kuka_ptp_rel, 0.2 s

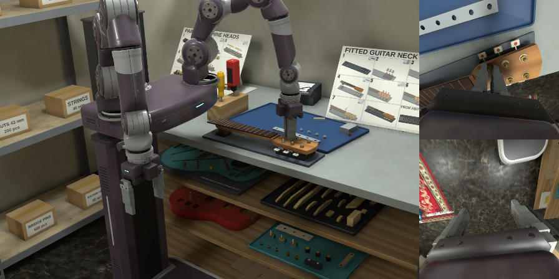R joints 32 18 34 117 0 11 -32, 301 -338 86, 0 0 -100, 0 100 0, 94. L joints 22 22 39 106 -1 13 -142, 350 305 65, 0 1 -100, 85 -53 0, 13. Torso joints 746. Base. Camera 1238 -1153 767, -60 70 -39, 77 64 -5

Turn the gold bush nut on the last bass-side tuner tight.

R: PTP_REL {A1 -0.05, A2 0.06, A3 -0.02, A4 -0.07, A5 -0.06, A6 0.05, A7 0.11}
L: PTP_REL {A1 0.15, A2 0.30, A3 -0.14, A4 -0.27, A5 0.75, A6 0.25, A7 -1.50}
L: GRIP(7.5)
